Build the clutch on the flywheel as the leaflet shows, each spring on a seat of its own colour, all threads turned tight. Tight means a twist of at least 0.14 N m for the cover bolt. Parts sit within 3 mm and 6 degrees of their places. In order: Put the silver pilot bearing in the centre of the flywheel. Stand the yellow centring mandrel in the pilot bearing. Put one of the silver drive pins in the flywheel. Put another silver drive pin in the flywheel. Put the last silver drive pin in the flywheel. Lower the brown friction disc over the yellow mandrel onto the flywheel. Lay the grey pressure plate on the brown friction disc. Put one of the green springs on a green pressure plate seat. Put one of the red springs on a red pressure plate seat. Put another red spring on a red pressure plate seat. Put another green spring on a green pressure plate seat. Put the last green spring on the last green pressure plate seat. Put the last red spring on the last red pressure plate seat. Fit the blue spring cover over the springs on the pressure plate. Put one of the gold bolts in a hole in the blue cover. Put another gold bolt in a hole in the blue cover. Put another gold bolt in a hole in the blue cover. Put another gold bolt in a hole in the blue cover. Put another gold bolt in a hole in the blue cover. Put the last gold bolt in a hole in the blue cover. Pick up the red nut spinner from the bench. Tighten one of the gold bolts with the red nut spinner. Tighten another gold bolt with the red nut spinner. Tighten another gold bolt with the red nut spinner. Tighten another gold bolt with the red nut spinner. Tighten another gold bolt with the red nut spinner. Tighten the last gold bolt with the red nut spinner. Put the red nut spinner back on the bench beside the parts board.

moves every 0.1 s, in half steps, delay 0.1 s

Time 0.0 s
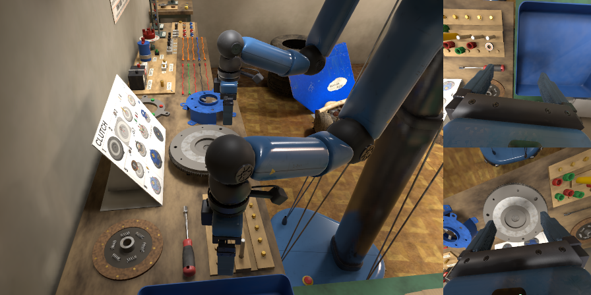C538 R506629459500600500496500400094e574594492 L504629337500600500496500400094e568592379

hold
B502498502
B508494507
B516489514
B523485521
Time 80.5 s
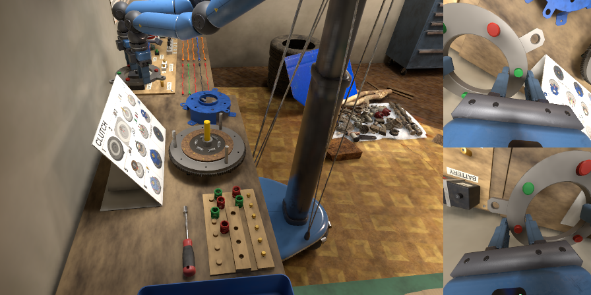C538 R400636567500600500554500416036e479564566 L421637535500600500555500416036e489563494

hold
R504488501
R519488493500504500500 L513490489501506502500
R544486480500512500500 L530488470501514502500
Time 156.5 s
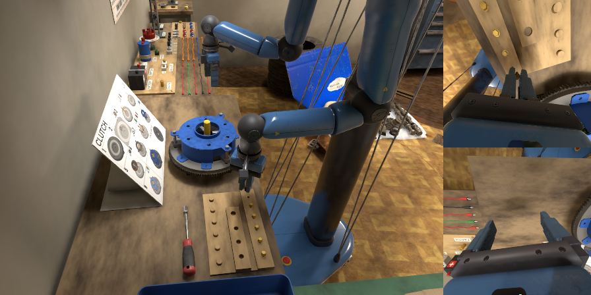C538 R489644553500600500530500405094e564599531 L518668415500600500409500541012e599597424

L396474525500520500500
L391472533502522499500
L396472542502522499500
L401472551500522500500
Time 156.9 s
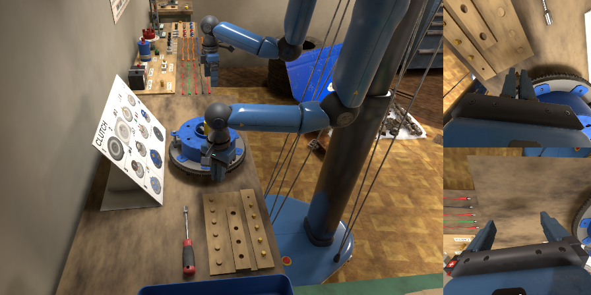C538 R488644553501600500530500405094e564599531 L495663421501600500416500555012e578599422

L405476560501522502500
L411482571501522502500
L419488576501520502500
L434492569500518500500
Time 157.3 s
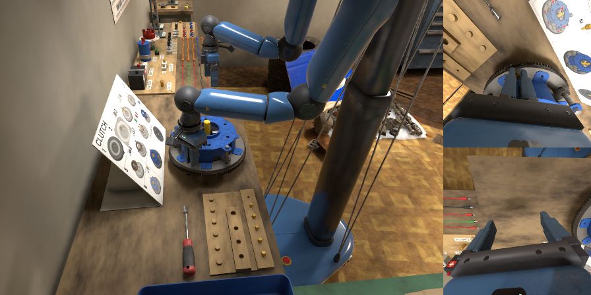C538 R488644553500600500530500405094e564599531 L475658435500600500427500568012e556595425

L451496552500514500500
R500500500 L474504529
L493510509501502502500
hold
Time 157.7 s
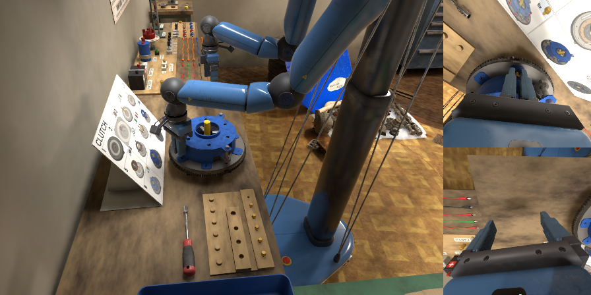C538 R488644553501600500530500405094e564599531 L466659445501600499432501574012e544590430

hold
hold
L500500500
hold
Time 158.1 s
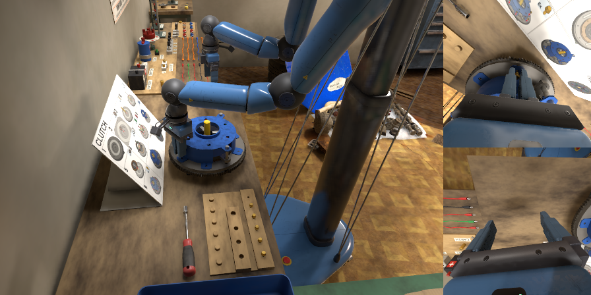C538 R488644553500600500530500405094e564599531 L466659445500600500433500574012e544590430

hold
hold
L500500500
L499504498
L497506499501500497500
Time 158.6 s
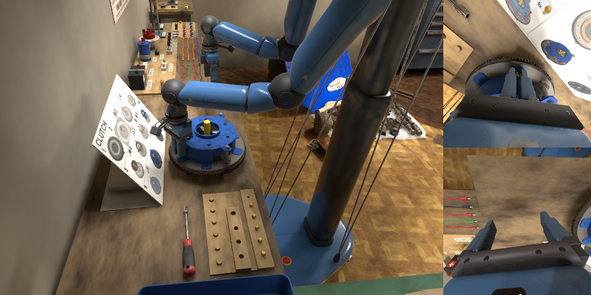C538 R488644553500600500530500405094e564599531 L466659445500600500433500574012e544590430

L497508499
L498510501500500500500
L502512499
L500500500
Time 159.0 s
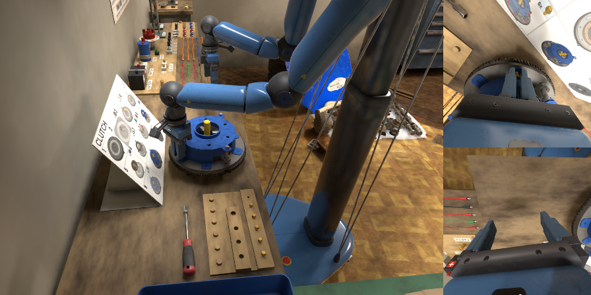C538 R488644553501600500530500405094e564599531 L465661445501600500433501574012e542590430

L502500499
hold
hold
hold
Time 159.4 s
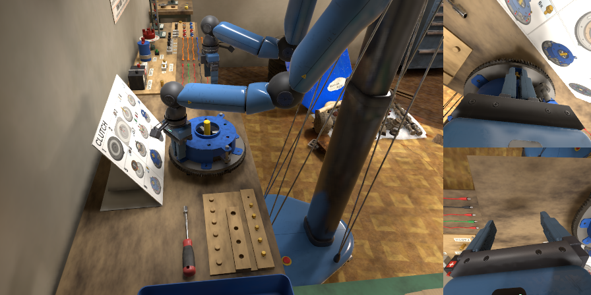C538 R488644553500600500530500405094e564599531 L465661445501600500433501574012e542590430

hold
L500492500
L497486499
L497490499
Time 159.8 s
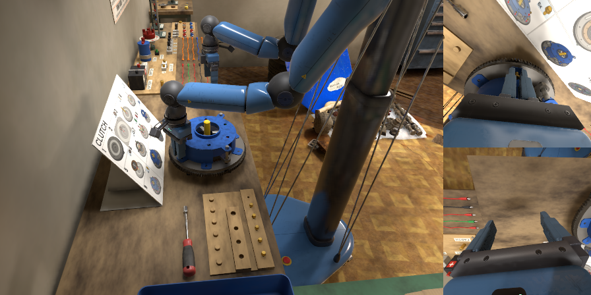C538 R488644553500600500530500405094e564599531 L465660445501600500433500574012e543590430

hold
L502498499
hold
hold
hold
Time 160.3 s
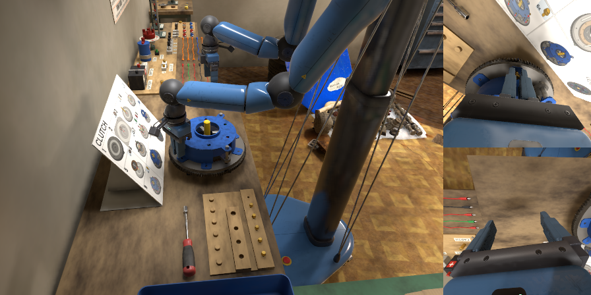C538 R488644553501600500530500405094e564599531 L465659445501600500433500574012e543590430

hold
L500502500
L502506499
L502510499
L502510499
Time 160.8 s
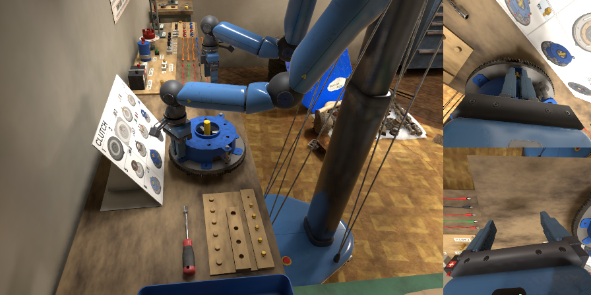C538 R488644553500600500530500405094e564599531 L465660444501600500433501574012e543590430

L500510500
L500510500
L500500500
hold
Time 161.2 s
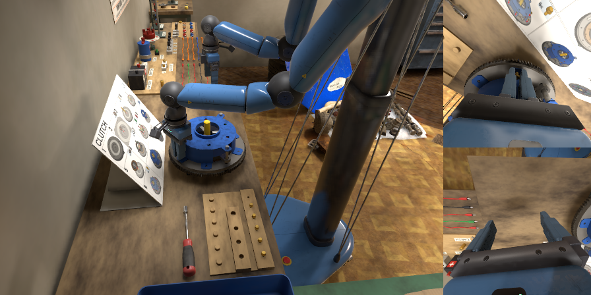C538 R489644553500600500530500405094e564599531 L466661444501600500433500574012e542590430

hold
hold
hold
hold
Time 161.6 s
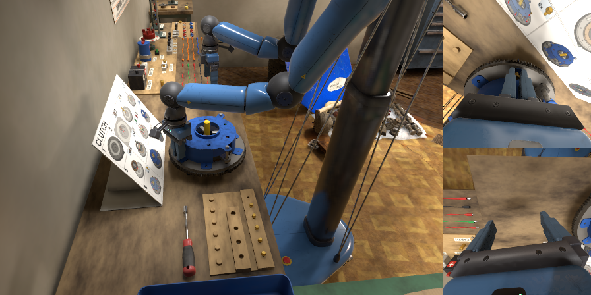C538 R488644553501600500530500405094e564599531 L465661444501600500433501574012e542590430

hold
hold
L500504500
L500506500
hold
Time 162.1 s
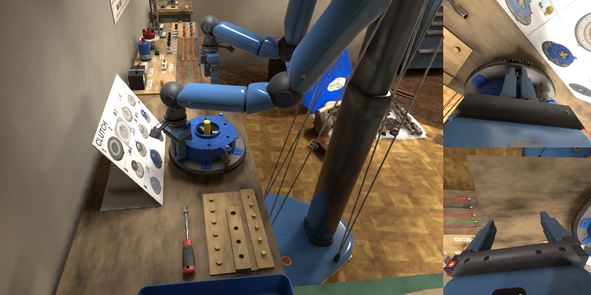C538 R488644553500600500530500405094e564599531 L465661444501600500433501574012e542590430

hold
L500504500
hold
L499504498
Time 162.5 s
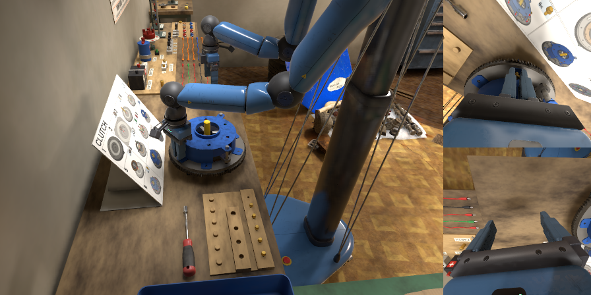C538 R488644553500600500530500405094e564599531 L465661444501600500433501574012e542590430

L498504501
hold
L501504502
L503504501
hold
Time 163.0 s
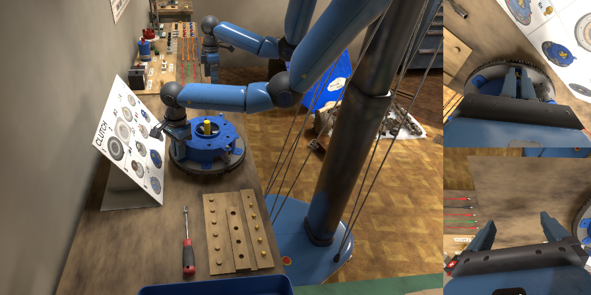C538 R488644553500600500530500405094e564599531 L465661445501600500433501574012e542590430

L504506501
L506506498
L506504498
L503504497
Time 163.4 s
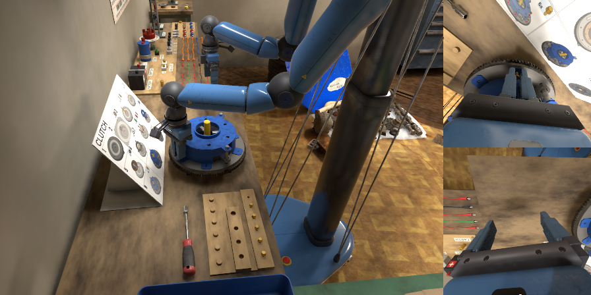C538 R488644553500600500530500405094e564599531 L465661445500600500433500574012e543590429

L499504496499500498500
L499504498
L501506497
hold
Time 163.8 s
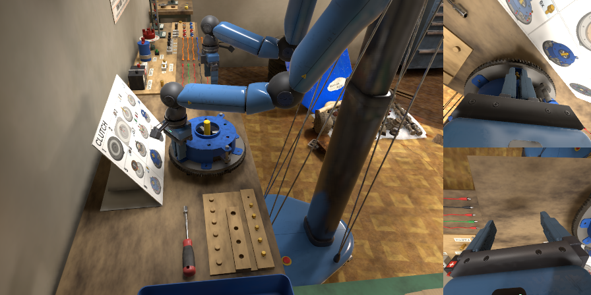C538 R488644553500600500530500405094e564599531 L466661445501600500433501574012e542590430

L499504498
L499504498
L501504497500500500500
L501506497
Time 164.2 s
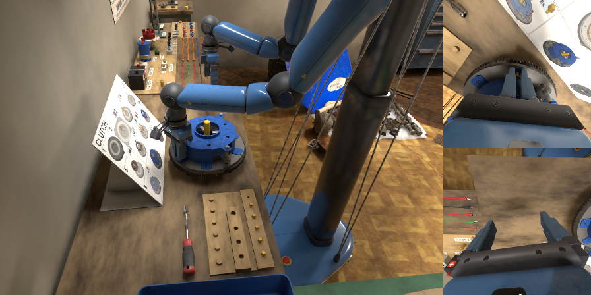C538 R488644553500600500530500405094e564599531 L466662445501600500433501574012e542590430

L502506499
L502506499
L502506499502500499500
hold
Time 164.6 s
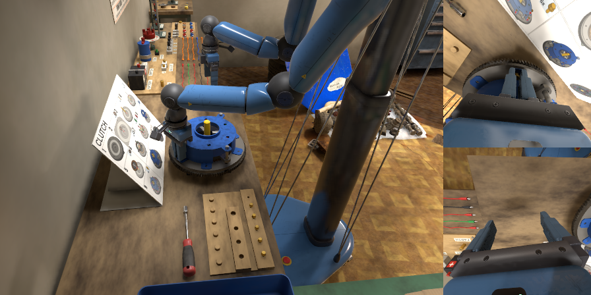C538 R488644553500600500530500405094e564599531 L466663445501600500433500574012e543590430

L501502497
L502502499
L502504499
L502504499500500500500
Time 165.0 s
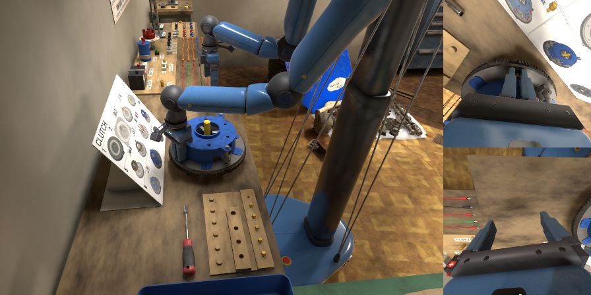C538 R488644553501600500530500405094e564599531 L466664445501600502433499574012e542590429

L500506500
L500508500
hold
L500506500
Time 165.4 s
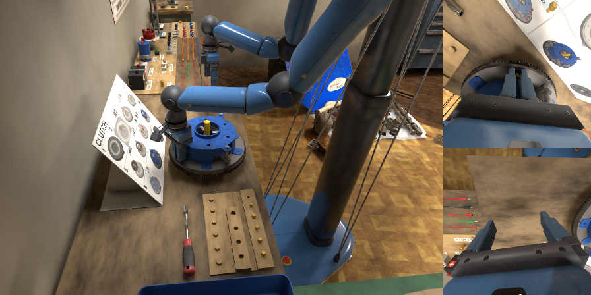C538 R489644553500600500530500405094e564599531 L466664445501600502433499574012e542590429

hold
L502504499
hold
L500500500
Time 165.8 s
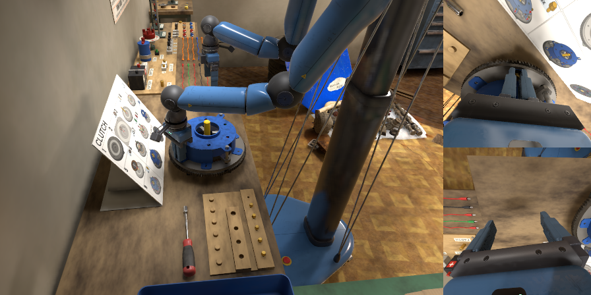C538 R488644553500600500530500405094e564599531 L466664445501600502433499574012e542590429

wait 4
L498500501500500500510
L500500500500500500506
hold
hold
hold
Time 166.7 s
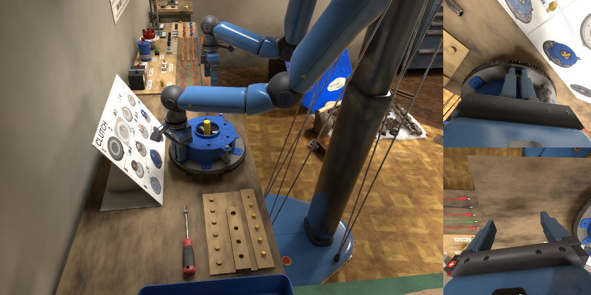C538 R488644553500600500530500405094e564599531 L466664445501600502433499574012e542590429

hold
hold
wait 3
L500472500
L500444500
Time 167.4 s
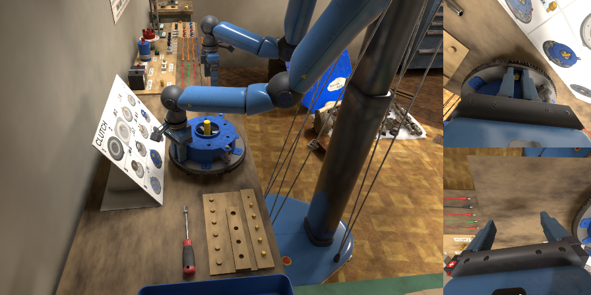C538 R488644553500600500530500405094e564599531 L466664445501600502433499574018e542590429

L502430499
L511430494500498500503
L533452475500492500500
L561482457499486498500
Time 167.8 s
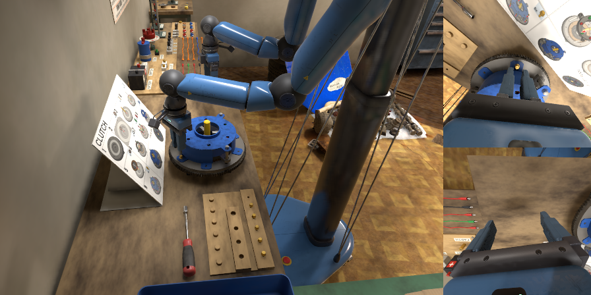C538 R488644553501600500530500405094e564599531 L466650444500600502432499573018e545591429

L583508442499482498500
L598522430500480500500
L602536429498480501500
L599548432497480499500
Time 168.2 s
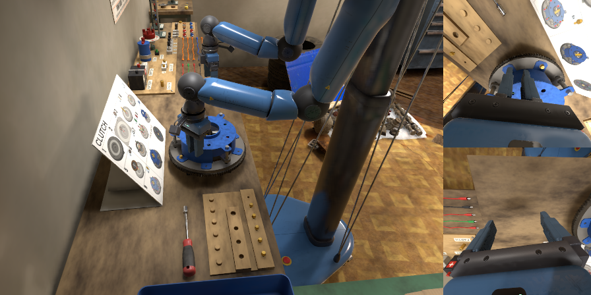C538 R488644553501600500530500405094e564599531 L483650433500600502423499564021e563597424

L595552433497480499500
L593552434498480501500
L595552433500480500500
L593550434500480500500
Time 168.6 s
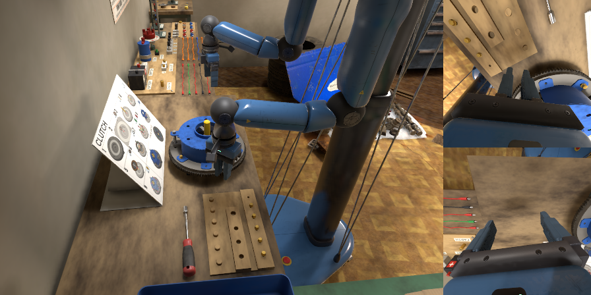C538 R488644553500600500530500405094e564599531 L505660418500600501414500552021e585599422

L581544443497482499500
L565536455497486499500
L535526474
L512520491498498501500
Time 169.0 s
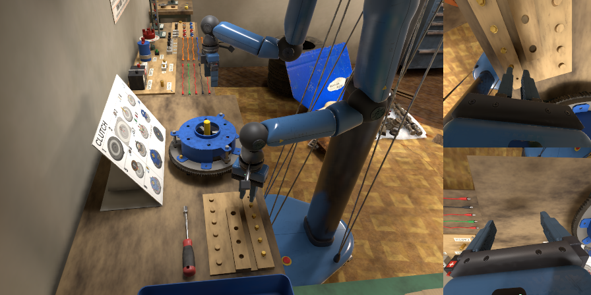C538 R488644553500600500530500405094e564599531 L521669406500600501409500541021e598597427

hold
hold
hold
hold
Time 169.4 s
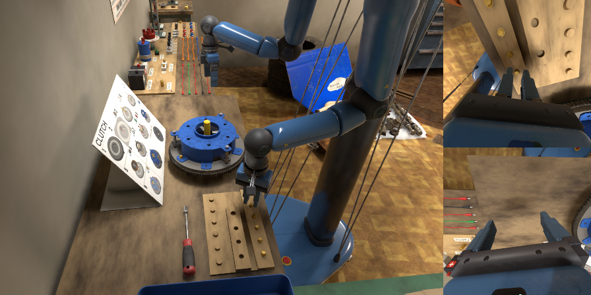C538 R488644553501600500530500405094e564599531 L524673404500600500408500539021e599597428

L500500500
hold
hold
hold
L500516500
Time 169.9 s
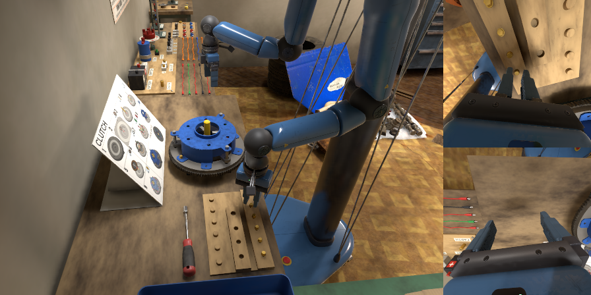C538 R488644553500600500530500405094e564599531 L524673404500600500408500539021e599597427

L500530500500500500479
L500522500
hold
hold
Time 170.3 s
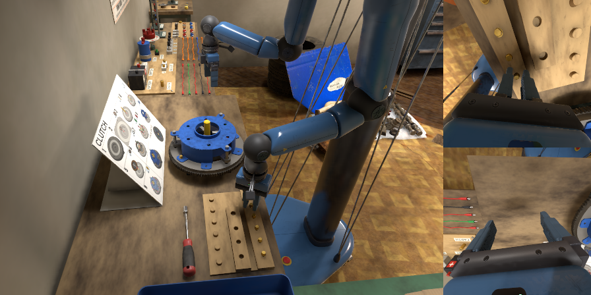C538 R488644553500600500530500405094e564599531 L524677404500600500408500539021e598597427

hold
hold
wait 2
L500486500
L500470500
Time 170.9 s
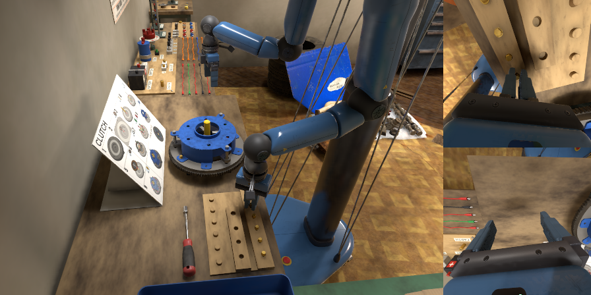C538 R488644553500600500530500405094e564599531 L524677404500600500408500539012e598597427

L500464500
L495464504500498500500
L473468525500490500500
L445472548501482497500
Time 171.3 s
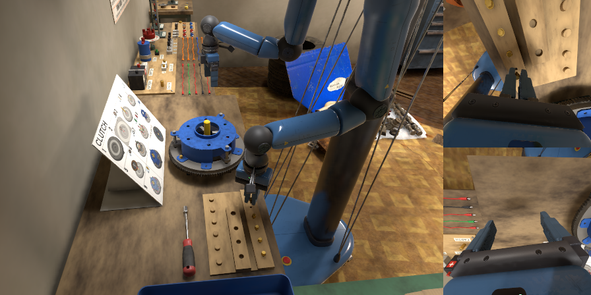C538 R488644553500600500530500405094e564599531 L524670405499600500408500538012e599597427

L420468567502474499500
L407466579500470500500
L405466584500470500500
L406466581502470499500
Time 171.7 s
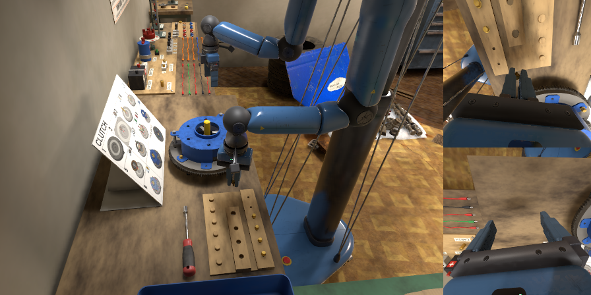C538 R488644553500600500530500405094e564599531 L508663418500600499402500521012e587599422

L417474571503472501500
L435484556501478502500
L465498532500488500500
L489508510
